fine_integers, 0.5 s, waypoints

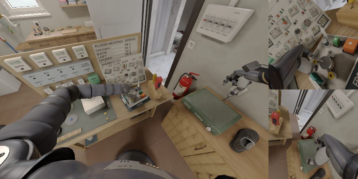R 469 -400 387, 0 0 -100, 99 -14 0, 37, tips 15 11 124, 15 82 126, 6 44 74, -10 40 66, -22 39 60. L 614 135 60, 1 1 -100, -98 -19 -1, 14, tips 15 -26 125, 15 -68 126, 7 -43 72, -10 -41 64, -21 -39 59. Base. Head 8 50. Camera 126 10 717, 64 9 -77, 14 -99 0
46949,-40045,38746,23753,20541,44,3661,1509,1119,12443,1542,8203,12572,601,4355,7398,-988,3990,6602,-2171,3915,5963,61449,13477,5995,-24123,19858,-26,1447,1496,-2606,12477,1483,-6782,12598,667,-4323,7246,-957,-4067,6371,-2135,-3893,5870,0,0,0,1382,8731

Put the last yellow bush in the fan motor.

46945,-40022,38752,23753,20542,44,3649,1500,1089,12444,1544,8268,12577,602,4367,7389,-988,3989,6609,-2153,3918,5918,58199,16132,9679,-24122,19857,-33,1491,1499,-2613,12454,1463,-6756,12565,666,-4308,7401,-957,-4069,6563,-2148,-3914,5951,0,1,1,1373,8730
